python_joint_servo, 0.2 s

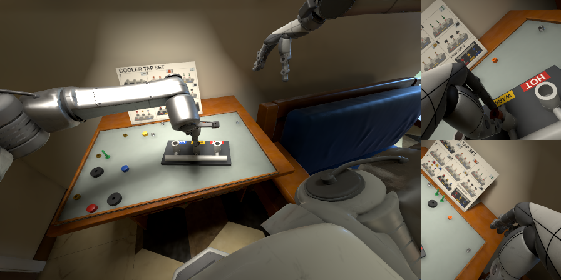R joints 43 128 -25 127 110 -56 33, 467 -464 338, 0 0 -100, 100 0 0, 104, tips 9 -10 133, 25 112 135, 7 113 135, -11 113 131. L joints 96 18 -76 94 -120 75 -104, 520 -193 95, 0 0 -100, -91 42 0, 8, tips 16 -33 134, 18 -66 136, 7 -48 68, -11 -47 60. Torso joints 627. Base. Camera 126 -43 509, 62 -35 -70, -49 -87 0
right.servo_j([0.749, 2.241, -0.439, 2.218, 1.928, -0.970, 0.576])
right.gripper.move(0.104)
right.move_thumb(0.009, -0.010, 0.133)
right.move_index(0.025, 0.112, 0.135)
right.move_middle(0.007, 0.113, 0.135)
right.move_ring(-0.011, 0.113, 0.131)
left.servo_j([1.674, 0.317, -1.323, 1.642, -2.099, 1.308, -1.820])
left.gripper.move(0.008)
left.move_thumb(0.016, -0.033, 0.134)
left.move_index(0.018, -0.066, 0.136)
left.move_middle(0.007, -0.048, 0.068)
left.move_ring(-0.011, -0.047, 0.060)
torso.move(0.627)
base.move(0.000, 0.000, 0.000)

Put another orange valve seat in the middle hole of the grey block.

left.gripper.move(0.009)
left.move_thumb(0.016, -0.032, 0.134)
left.move_middle(0.007, -0.048, 0.067)
